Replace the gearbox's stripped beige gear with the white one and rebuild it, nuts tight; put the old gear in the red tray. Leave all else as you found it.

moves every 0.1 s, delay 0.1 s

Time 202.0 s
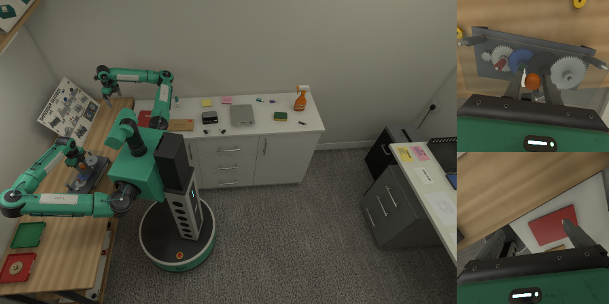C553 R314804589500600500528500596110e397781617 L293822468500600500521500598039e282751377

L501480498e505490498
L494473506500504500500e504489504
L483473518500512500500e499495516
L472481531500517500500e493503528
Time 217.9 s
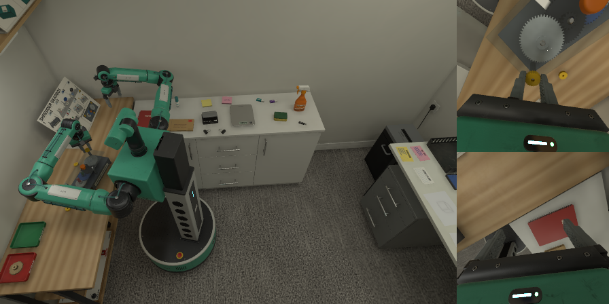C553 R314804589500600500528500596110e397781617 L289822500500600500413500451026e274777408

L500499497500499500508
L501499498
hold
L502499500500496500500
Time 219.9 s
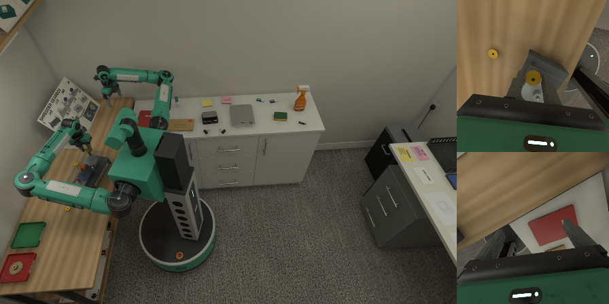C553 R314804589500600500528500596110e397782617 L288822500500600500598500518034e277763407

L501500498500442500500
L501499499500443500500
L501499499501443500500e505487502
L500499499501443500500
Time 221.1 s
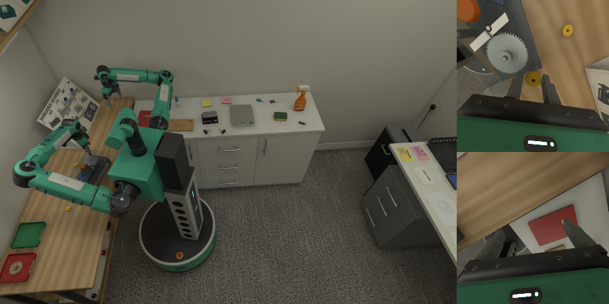C553 R314804589500600500528500596110e397781617 L289822500500600500423500564028e284745409

hold
L501499499500504500500
L501499499500523500500
L501499499500544500500e492515499
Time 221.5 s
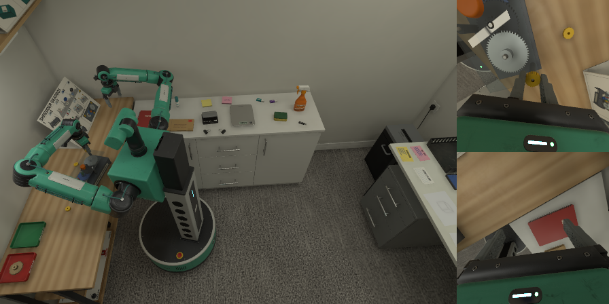C553 R314804589500600500528500596110e397781617 L288822500500600500422500562026e284745409

L501499499500555500500
L502499499500557500500
L502499498500557500500e491520498
L502499498500557500500
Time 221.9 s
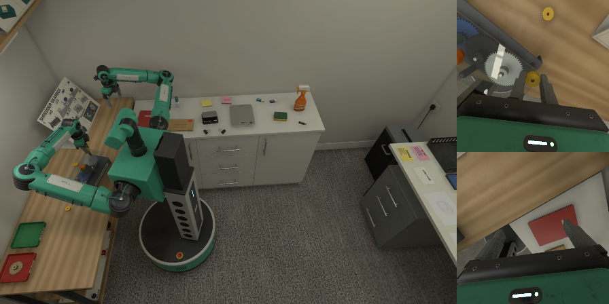C553 R314804589500600500528500596110e397781617 L288822500499600500481500598026e281752408

L502499498500557500500e494516500
L502499498499557500500
L502499497499557500500
L501499497499557500500e495515501
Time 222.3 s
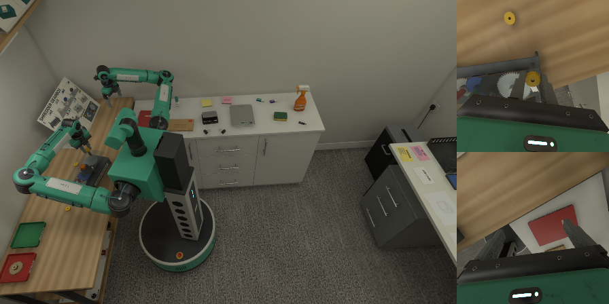C553 R314804589500600500528500596110e397781617 L288822500499600501559500581026e278758407

L501499497499557500500
L501499497499557500500e496513501
L501499497499557500500
L501499497499557501500
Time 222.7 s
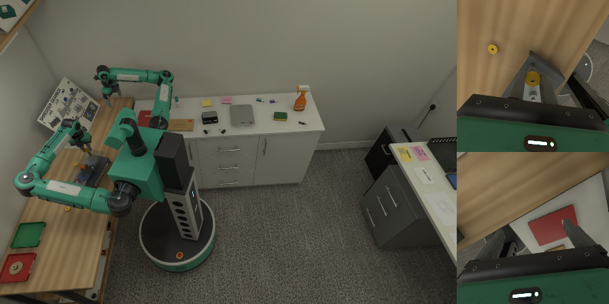C553 R314804589500600500528500596110e397781617 L289822500500600501599500512026e276764407

L500499497499557501500e498510503
L500499497499557501500
L500499497499557501500
L500499497500557501500e498510502
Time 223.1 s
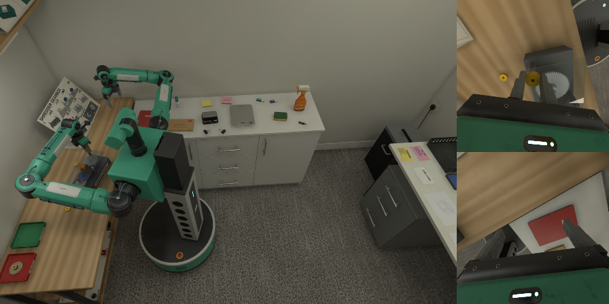C553 R314804589500600500528500596110e397781617 L289822500501600501576500435026e275769408

L500499497500557501500
L500499497500557501500
L499499497500557501500e499508502
L499499497500557501500
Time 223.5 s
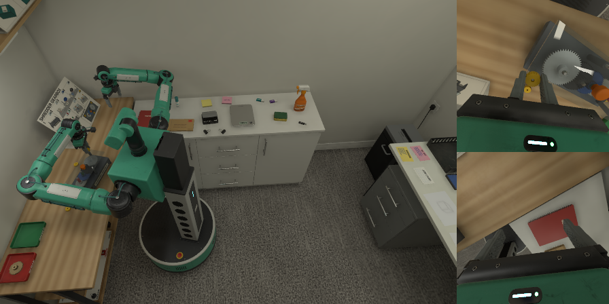C553 R314804589500600500528500596110e397781617 L289822500501600500504500400026e274774408

L499499498500557501500
L499499498500554501500e499507502
L499499498500544501500
L500499498500530501500
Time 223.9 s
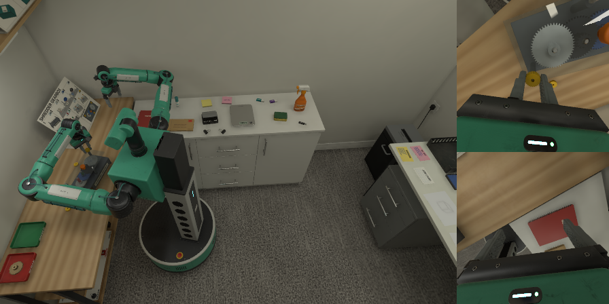C553 R314803589500600500528500596110e397781617 L289822500501600500430500428026e274777409

L500499498500516501500
hold
hold
hold
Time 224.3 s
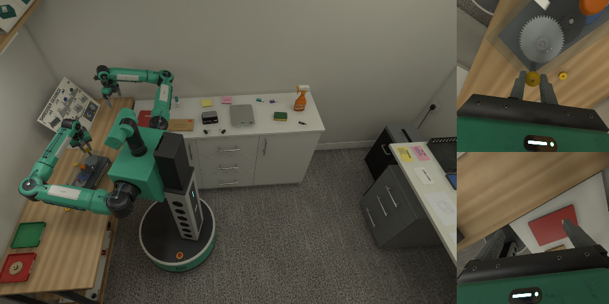C553 R314804589500600500528500596110e397781617 L289822500500600500413500451026e274778409

L500499498500499500510
L500499498500499500508
hold
hold
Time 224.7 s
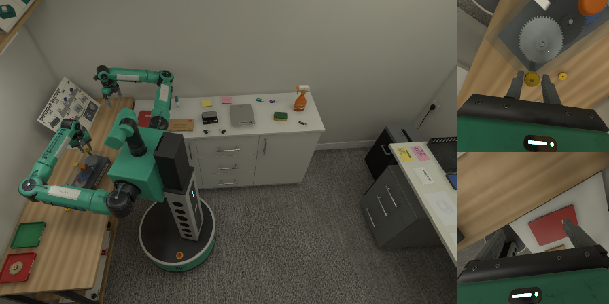C553 R314804589500600500528500596110e397781617 L288822499500600500413500451034e274778408

L501499500500488501500
L501499499500466500500e501494501
L501499499501449500500
L500499499501443500500
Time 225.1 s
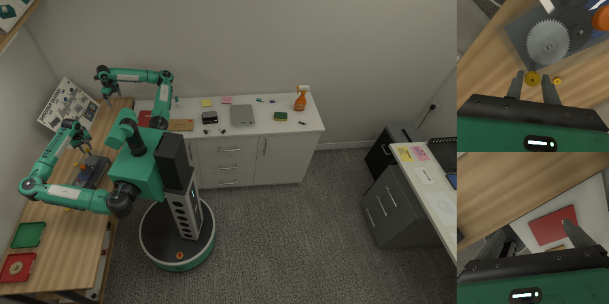C553 R314804589500600500528500596110e397781617 L289822500500600500433500426034e274777409

L501499499500443500500e501493499
L501499499500442500500
L501499499500443500500e502490500
L501499499500443500500
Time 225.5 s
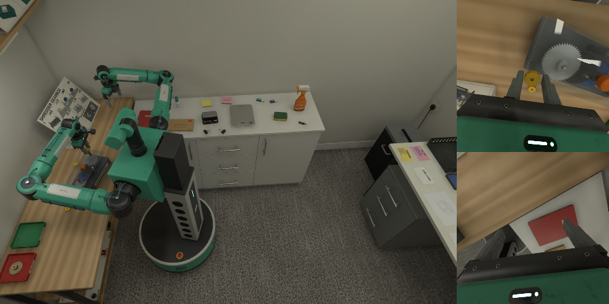C553 R314804589500600500528500596110e397781617 L289822500500600500509500400034e274773408

L501498499500442500500
L501499499501443500500e502490500
L501499499501443500500
L501499498501442500500
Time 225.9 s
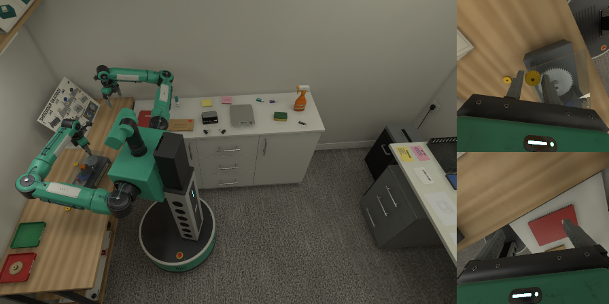C553 R314803589500600500528500596110e397781617 L288822500500600500580500440034e275769408

L501499499500442500500e503489501
L500499499500443500500
L501499499500443500500e504487501
L501499499501443499500
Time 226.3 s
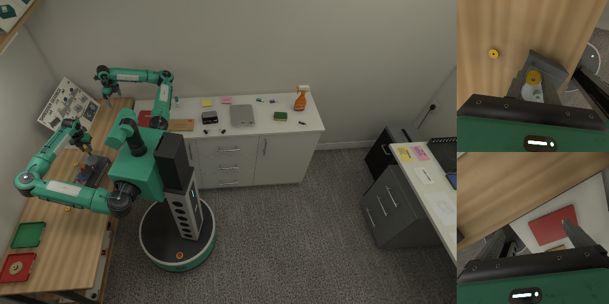C553 R314804589500600500528500596110e397781617 L289822500500600500598500518034e276764408

L501498499501443500500
L501499498500442500500e505485502
L501499498500442500500
L501499499501442500500
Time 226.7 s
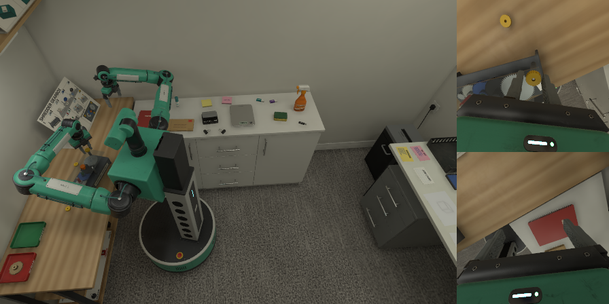C553 R314803589500600500528500596110e397781617 L289822500500600500552500585034e278759408

L501499499501443500500e506486502
L500499499501443500500
L500499499500443500500e507484504
L501499499500443500500
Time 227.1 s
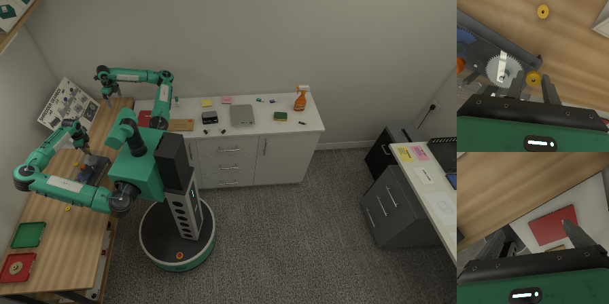C553 R314804589500600500528500596110e397781617 L288822500500600500472500596034e281752408

L501499499501452500500
L501499499501467500500e505490502
L501499499501482500466
L501499499500493500500
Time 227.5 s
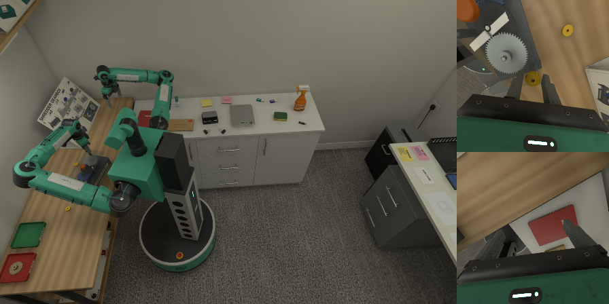C553 R314804589500600500528500596110e397781617 L288822500500600500423500563032e283747409

hold
hold
L501500499500513500500
L501500499500534500500
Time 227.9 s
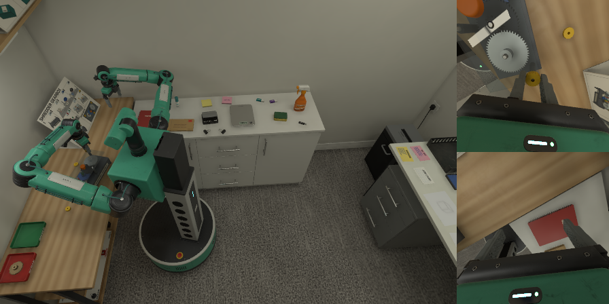C553 R314804589500600500528500596110e397781617 L288822500500600500421500562026e284746409

L501500498500551500500e492517499
L501500498500557500500
L501500498500557500500
L501500498499557500500e493518500
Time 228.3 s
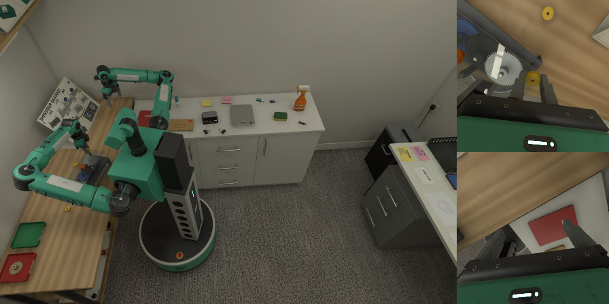C553 R314804589500600500528500596110e397781617 L288822500500600500481500598026e281751408

L501500498499557500500
L502500498500558500500
L501500498500557500500e495514501
L501500497499557500500
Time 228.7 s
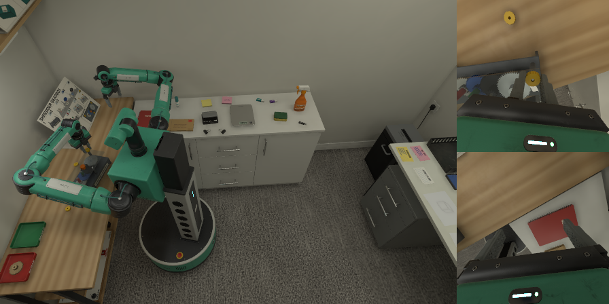C553 R314804589500600500528500596110e397781617 L288822500500600501559500581026e278759407

L501500497499557500500
L501500497499558501500
L501500497499557501500e497512502
L501500497499557501500
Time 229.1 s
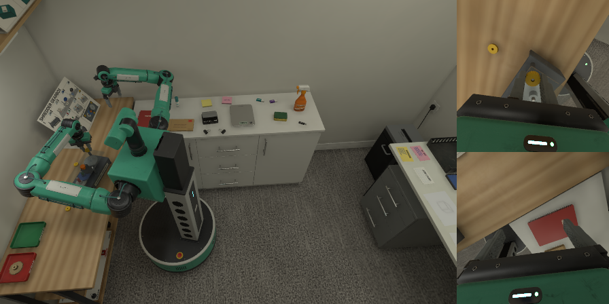C553 R314804589500600500528500596110e397781617 L289822500500600501599500512026e276765407

L501500497499558501500
L500500497499558501500e497512501
L500500497499558501500
L500500497499557501500e498510502
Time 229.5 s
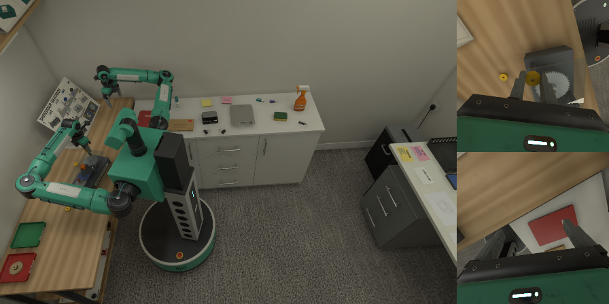C553 R314803589500600500528500596110e397781617 L289822500500600501576500435026e275769408

L500500497499557501500
L500499497500557501500e499507502
L500499497500558500500
L500500498500558500500
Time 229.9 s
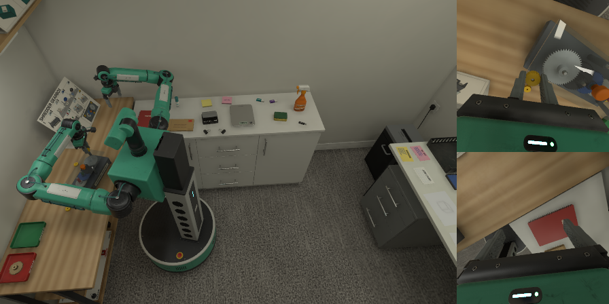C553 R314804589500600500528500596110e397781617 L289822500500600500505500400026e274773408

L500500498500558501500e499508503
L501500498500558501500
L501500497499552501500
L501500497499540500500
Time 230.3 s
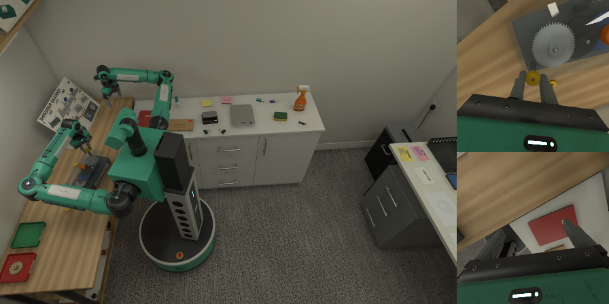C553 R314804589500600500528500596110e397781617 L289822500500600501432500427026e274776408

L500500498500525500500
L500499498500512500500
hold
hold
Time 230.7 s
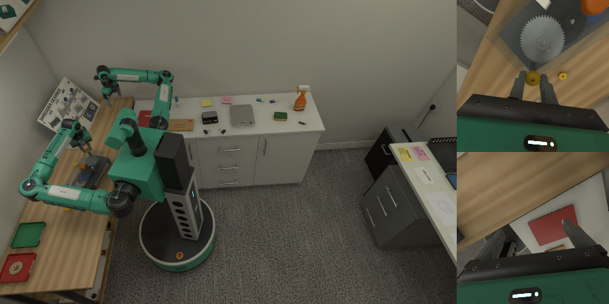C553 R314804589500600500528500596110e397781617 L289822500500600500413500450027e273778409

L500499498500501500510
L500499498500501500509
hold
hold
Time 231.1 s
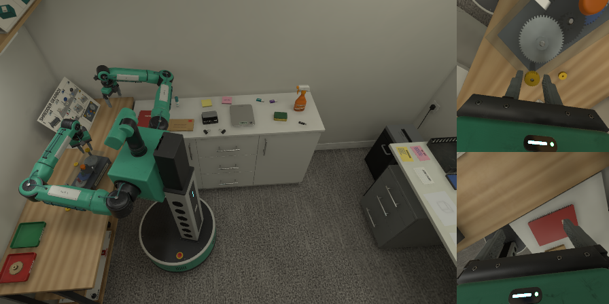C553 R314804589500600500528500596110e397781617 L288822500500600500413500451036e273778408

hold
L501495499
L501489499
L501484499
L500481499500497500500e502487501
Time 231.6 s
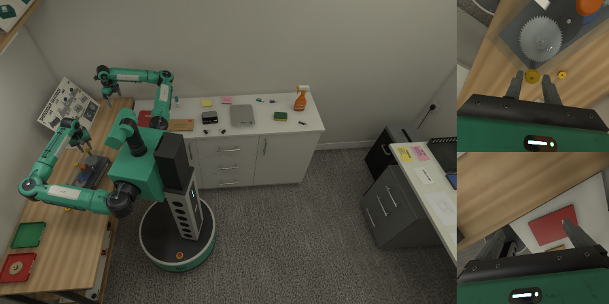C553 R314804589500600500528500596110e397781617 L289820500500600500413500451036e274777409

L496479498500480500500
L490480496500462500500
L483487495500453500500
L477494495500451500500e502489495
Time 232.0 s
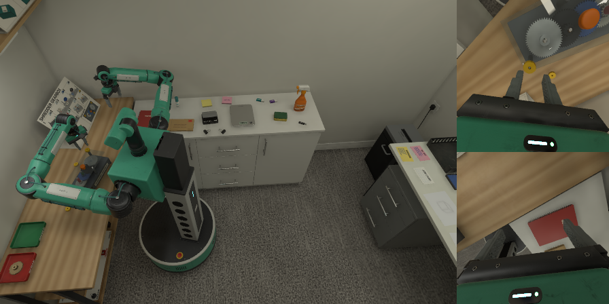C553 R314804589500600500528500596110e397781617 L285812499500600500436500423036e274772408

L475499495500451500500
L475501495500451501500
L476503495501451501500
L476506495501451500500e500498496
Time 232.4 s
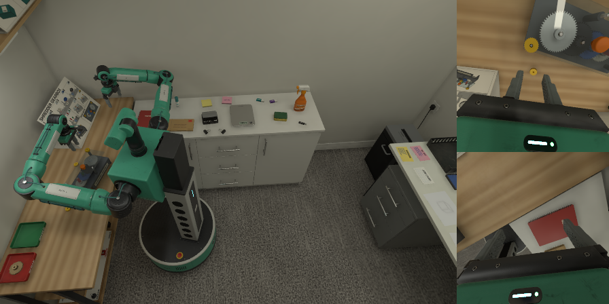C553 R314804589500600500528500596110e397781617 L275812498500600500502500400036e275769406

L477510494500451500500e500499497
L478512495500451500500e500500498
L482516496500451500500
L485519497500452500500
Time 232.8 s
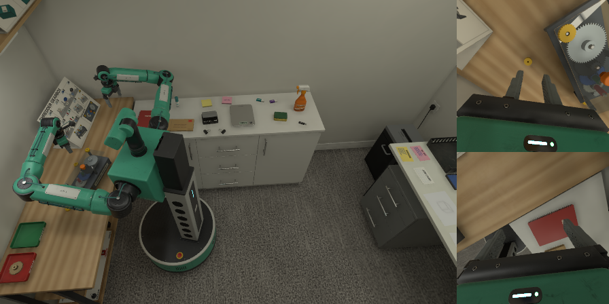C553 R314804589500600500528500596110e397781617 L265817496500600500567500426036e275768404

L489523497500456501500
L491526497500462501500e498509500
L495533498501476500500e497514500
L497539498e497518500
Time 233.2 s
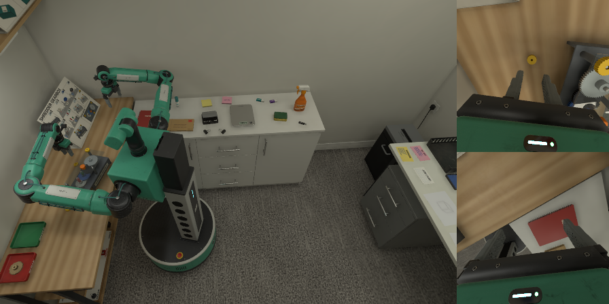C553 R314803589500600500528500596110e397781617 L260827496500600500597500476036e274771403

L499537498500499500500e497520502
L500526499e498515502
L502513500
hold
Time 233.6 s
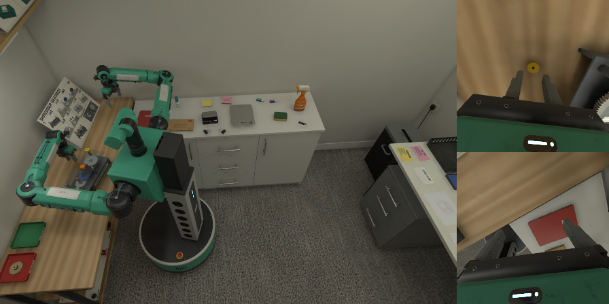C553 R314804589500600500528500596110e397781617 L259841495500600500598500479036e273778403

L501499499
hold
L500501498
L500508499
L501516499
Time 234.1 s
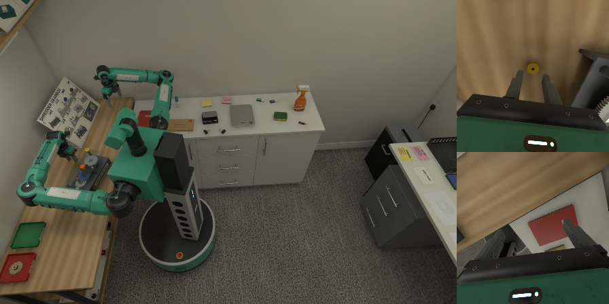C553 R314804589500600500528500596110e397781617 L260841495500600500598500479036e273779403

L501521499
L500522499
L501518499
L501512499
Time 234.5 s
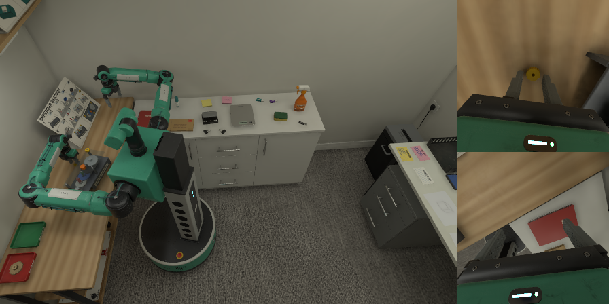C553 R314804589500600500528500596110e397781617 L259850495500600500598500479036e272784404

L501506499
hold
hold
L501499499500500500464
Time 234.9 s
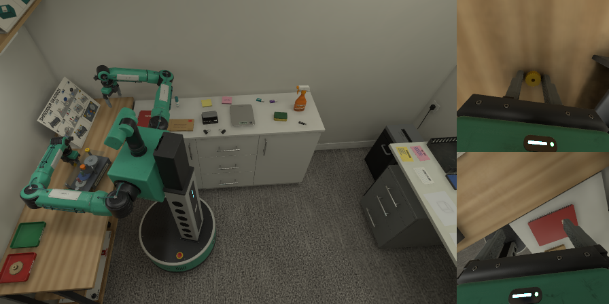C553 R314804589500600500528500596110e397781617 L260853495500600500598500479036e272786404

hold
hold
hold
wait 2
L501486499
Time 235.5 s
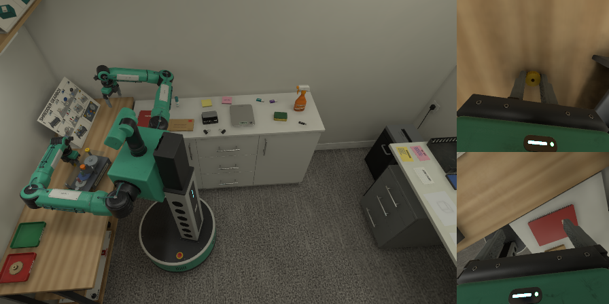C553 R314804589500600500528500596110e397781617 L260853495500600500598500479026e272786404

L501472499e501485501
L500457499500497500500e502477501
L501450498500490500500e503474501
L502447498500474500500e505470500
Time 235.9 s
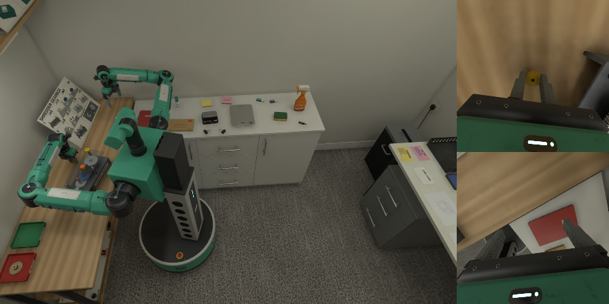C553 R314803589500600500528500596110e397781617 L260843496500600500598500481026e273780404

L504449497500458500500e506470499
L510451493500450500500e507468496
L518455489501449500500
L527463483501449500500
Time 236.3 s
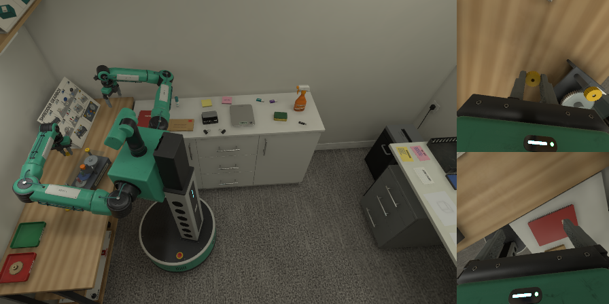C553 R314804589500600500528500596110e397781617 L261822494500600500595500532026e275767402

L535474478500448500500e508474479
L540485474500448499500e509475477
L543493474500448499500e510477476
L544498473500448499500e510479476
